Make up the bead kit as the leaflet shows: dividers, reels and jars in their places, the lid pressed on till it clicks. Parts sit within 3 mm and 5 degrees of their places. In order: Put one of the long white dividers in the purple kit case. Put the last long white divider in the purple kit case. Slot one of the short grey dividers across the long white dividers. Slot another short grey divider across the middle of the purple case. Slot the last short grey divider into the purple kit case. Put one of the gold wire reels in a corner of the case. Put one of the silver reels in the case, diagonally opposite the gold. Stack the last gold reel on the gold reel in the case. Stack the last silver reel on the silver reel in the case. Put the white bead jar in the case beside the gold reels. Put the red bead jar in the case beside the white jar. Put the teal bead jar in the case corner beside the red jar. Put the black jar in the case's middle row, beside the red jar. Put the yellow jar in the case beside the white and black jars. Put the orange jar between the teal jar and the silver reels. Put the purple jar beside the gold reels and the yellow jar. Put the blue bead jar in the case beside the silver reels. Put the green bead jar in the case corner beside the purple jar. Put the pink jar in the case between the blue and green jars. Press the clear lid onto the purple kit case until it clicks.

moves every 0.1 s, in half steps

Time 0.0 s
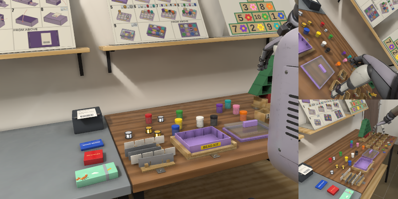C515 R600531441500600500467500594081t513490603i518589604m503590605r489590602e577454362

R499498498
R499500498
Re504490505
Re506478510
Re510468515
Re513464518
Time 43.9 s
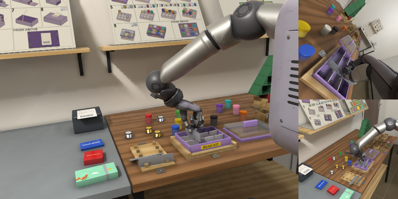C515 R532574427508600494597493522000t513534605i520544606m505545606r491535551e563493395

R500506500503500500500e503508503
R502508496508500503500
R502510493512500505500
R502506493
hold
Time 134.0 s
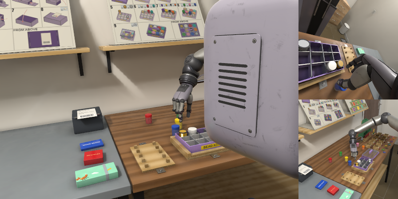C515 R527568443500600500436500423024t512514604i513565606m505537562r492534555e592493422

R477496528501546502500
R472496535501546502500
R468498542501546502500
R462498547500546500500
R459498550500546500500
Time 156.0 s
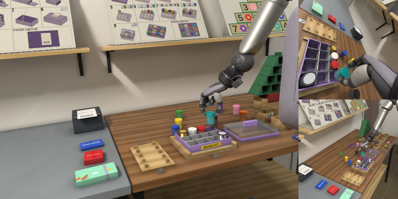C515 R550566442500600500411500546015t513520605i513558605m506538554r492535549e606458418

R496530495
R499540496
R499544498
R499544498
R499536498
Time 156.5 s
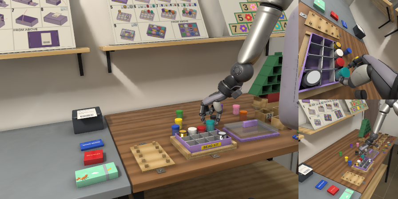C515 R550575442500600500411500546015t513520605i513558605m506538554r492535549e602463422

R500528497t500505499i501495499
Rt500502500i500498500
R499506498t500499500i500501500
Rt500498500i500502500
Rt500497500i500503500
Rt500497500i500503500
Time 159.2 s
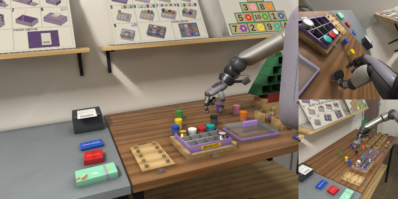C515 R561574471500600500400500493025t512513605i512565605m506536562r492534556e632495432

hold
hold
R499510498
R497524500
R498532501
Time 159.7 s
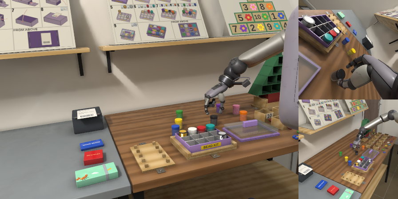C515 R561576472499600500400499493025t512513605i512565605m506536562r492534556e631496432

R497530500
R500518500
hold
hold
Rt500505500i500495500
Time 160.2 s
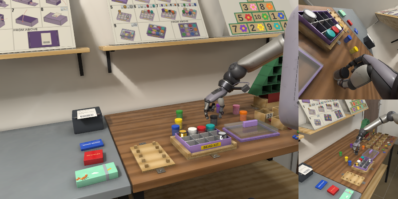C515 R561580472500600500400500493025t512513605i512565605m506536562r492534556e630498433

hold
Rt500505500i500494500
Rt500505500i500494500
Rt500505500i500494500
Rt500501499i500498499
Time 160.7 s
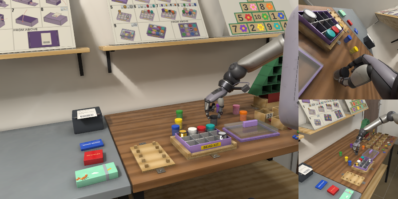C515 R561580472500600500400500493016t512519605i512558606m506536562r492534556e630498433

R499500498t501505498i501494498m500500499r500500499
Rt501508498i501492498m500500497r500500497
Ri501493499
Rm500500497
Rm500500497r500500498
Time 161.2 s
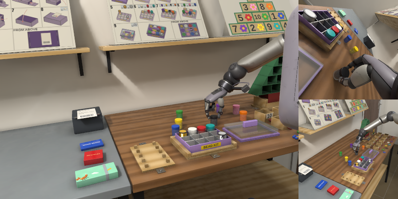C515 R561580472499600500400499493015t512519604i513557605m506537559r492534553e630498433

Rr500500498
hold
Rm500500497r500500498
hold
R500492497
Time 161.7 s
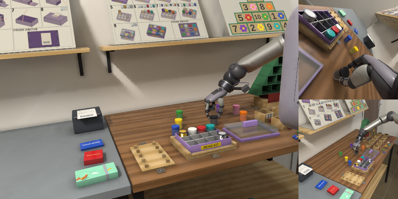C515 R561580472499600500400500493015t512519604i513557605m506537555r492534550e630498433

R500482497m500501499r500501498
R499464496499504498500
R496448493499510498500
R490432480500516500500
R483424459500522500500
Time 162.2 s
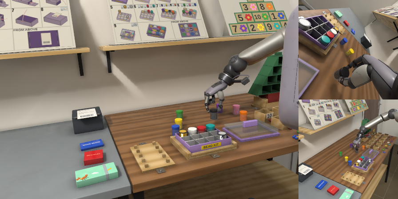C515 R560571470500600500400500499015t512520604i513558605m506538554r492535548e632493431

R474430437502528499500
R468448419502534499500
R462468403500538500500
R457484391500538500500
R456492384497538500500
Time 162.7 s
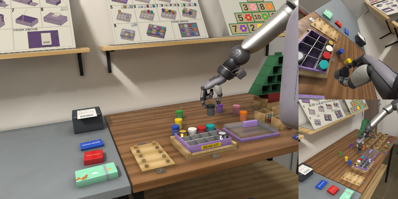C515 R552563452500600500403500523015t512520604i513558605m506538554r492535548e628473425

R458498385499536498500
R463500394499534498500
R468504409500530500500
R476510428500522500500
R483516451500514500500
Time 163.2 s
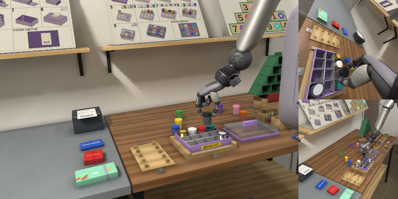C515 R545563432500600500410500544015t512520604i513558606m506538554r492535548e597453412

R491518471
hold
hold
hold
hold
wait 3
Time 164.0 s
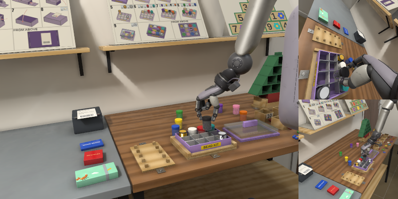C515 R544565430500600499411501545015t512520604i513558606m506538554r492535548e591453410

R500508500503500503500
R502518499505500506500
R502532499
R502540499
R499544498
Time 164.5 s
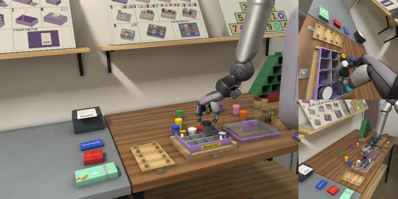C515 R544571430498600502411497545015t512520604i513558606m506538554r492535548e589457413

R499544498
R499536498
R499526498t500505499i501494498
R499514498t500502500i500498500
R500506497t500499500i500501500
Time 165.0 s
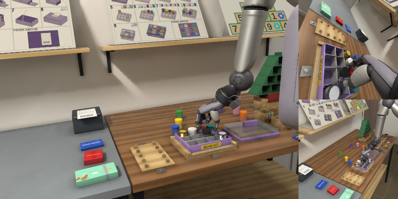C515 R544577430498600502411497545016t512519604i513558606m506538554r492535548e584462416

Rt500498500i500502500
Rt500497500i500503500
Rt500497500i500503500
Rt500498500i500504500m500500502r500500501
Ri500502500m500499504r500499504
Rm500500505r500499505
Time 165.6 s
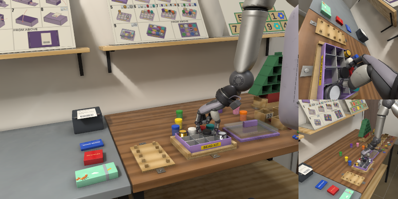C515 R544577430498600502411497545022t512516604i513563606m506537556r492535549e584463416

Rm500500505r500499505
Rm500500504
Rr500500502
Rm499500502
hold
Rm500500501
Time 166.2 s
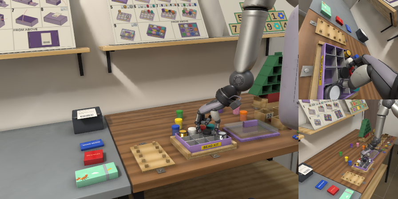C515 R544577430498600502411497545022t512515604i513563606m505537562r492534555e584463416

R499490498r500500501
R499476498
R495460507500496500500t500498500i500502500
R487452522500490500500
R478456535500480500500
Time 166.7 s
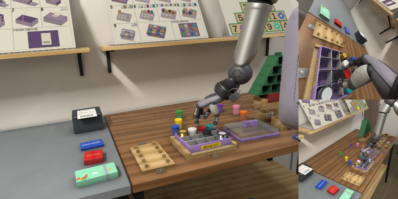C515 R543571432498600501410497543024t512514604i513565606m505537562r492534556e588459415

R473468545500470500500
R470482551499464498500
R468492555499458498500
R463496561502456499500
R460496573502456499500
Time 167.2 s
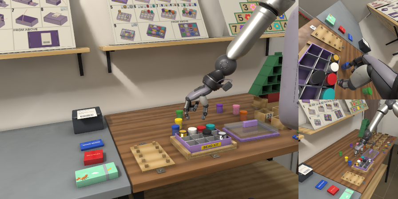C515 R536568443498600500401498515025t512514604i513565606m505537562r492534556e607468426

R459496584502456499500
R462498587502458499500
R465500579500456497500
R466502562499456498500
R468506552500458500500
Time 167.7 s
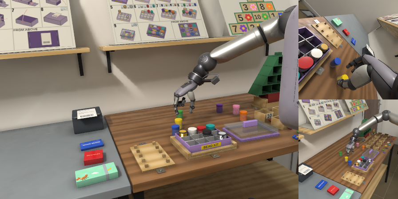C515 R529569460500600500401500483025t512514604i513565606m505537562r492534556e613494436

R469514549500466500500
R472522544501474502500
R480528528500480500500
R489526515
R495516504500494500500
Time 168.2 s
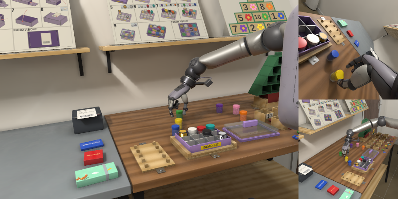C515 R525574467500600500405500467025t512514604i513565606m505537562r492534556e602505436

hold
hold
hold
R500510497
R500522497
R500530497
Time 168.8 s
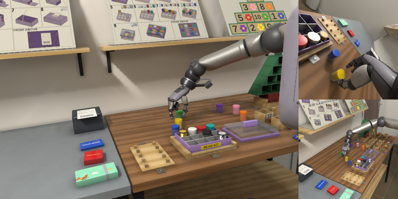C515 R525576467500600500406500467025t512514604i513565606m505537562r492534556e601506436

R500528497
R502518499
hold
hold
Rt501505500i500495500
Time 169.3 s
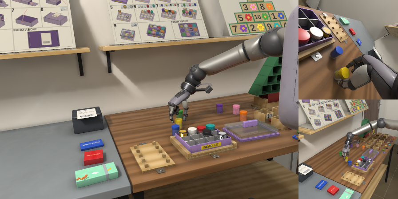C515 R525579468500600500406500467025t512514604i513565606m505537562r492534556e600509436

hold
R497500497t500505500i500494500
Rt500504500i500494500
Rt500504500i500494500
Rt500501500i500497500
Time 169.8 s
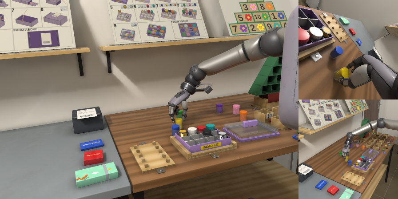C515 R525580468500600500406500467016t513519605i512558606m506537562r492534556e600509436

Rt501505499i501494498m500500499r500500498
Rt500507499i501493498m500500497
Rt501510498i501491498r500500497
Rm500500497
Rm500500497r500500498
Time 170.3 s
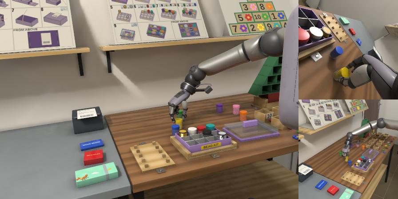C515 R525580468500600500406500467015t513519604i513557606m506537559r492534553e600509436

Rt500508498r500500498
hold
Rm500500497r500500498
hold
R500492497
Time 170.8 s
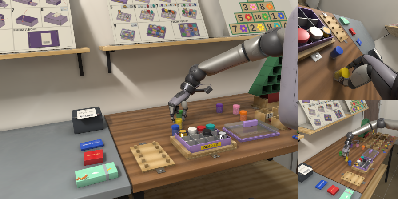C515 R525580468500600500406500467015t512519604i512557606m506537555r492534550e600509436

R500482497t501508499r500501498
R500464497500494500500
R502448493500486500500
R504434480500476500500
R509428462500470500500
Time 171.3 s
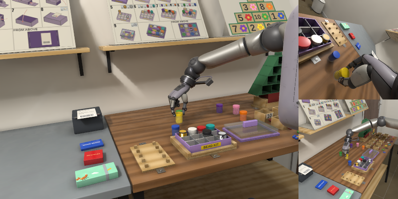C515 R525571466500600500409500459015t512519605i512557606m506537555r492535548e601505436

R513434448500464500500
R517450440500460500500
R518468433500458500500
R520482423500458500500
R523488411500458500500e530490500
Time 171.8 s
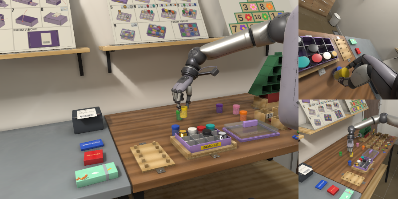C515 R529563453500600500424500435015t512519605i512557606m506537555r492535548e606499436

R528494401500458500500e534490499
R528496401500456500500e524494500
R524498412500456500500e516496500
R520502423499462498500
R519504430499470498500
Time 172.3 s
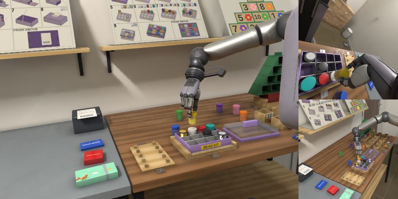C515 R534563435500600500447500415015t512519605i512557606m506537555r492535548e611497436

R517510440499480498500
R511514455500486500500
R506514473
hold
hold
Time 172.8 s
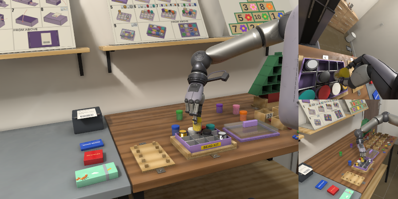C515 R536565428500600500454500411015t512519605i512557606m506537555r492535548e612497436

hold
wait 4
R499508496
R499518496
R500532497
R500540497
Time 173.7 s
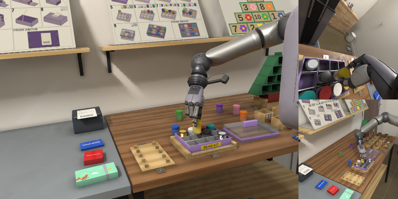C515 R536568427500600500454500411015t512519605i512557606m506537555r492535548e611498436

R500544497
R499544498
R499536498
R499526498t501506499i501494499
R499514498t500502500i500498500
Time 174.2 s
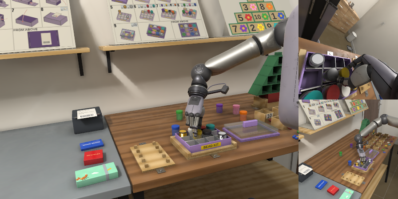C515 R536576427500600500454500411015t512519605i512557606m506537555r492535548e610502437

R500506497t500499500i500501500
Rt500498500i500502500
Rt500497500i500503500
Rt500496500i500504500
R499498498t500498500i500504500m500500502r500500501
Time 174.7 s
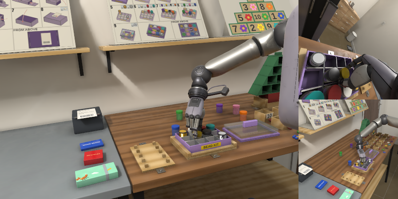C515 R536577427500600500454500411021t512516605i512561606m506537555r492535548e609503437

Rm500499504r500499504
Rt500501500m500500505r500499505
Rm500500505r500499505
hold
Rm500500502r500500502
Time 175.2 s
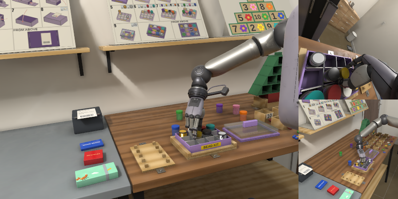C515 R536577427500600500454500411022t512516605i512563606m506537561r492534554e609503437

hold
hold
R499482498m500500501
R503466500t500498500i500502500
R518452514
R536450532
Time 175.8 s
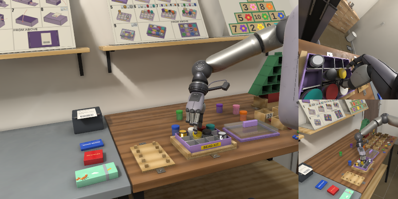C515 R537572429500600500454500411024t512514605i512565606m506537562r492534555e611501436

R563462556e557492495
R583476576e566502493
R598488590e569508490
R604494595
R604496595
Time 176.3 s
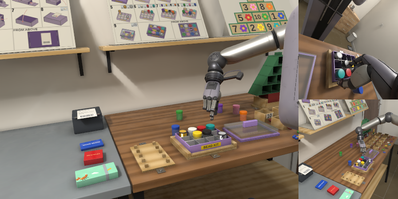C515 R556568446499600500454500411025t512514605i512565606m506537562r492534555e624500435

R604498595
R604498595
R606500596
R606500596
R604502595
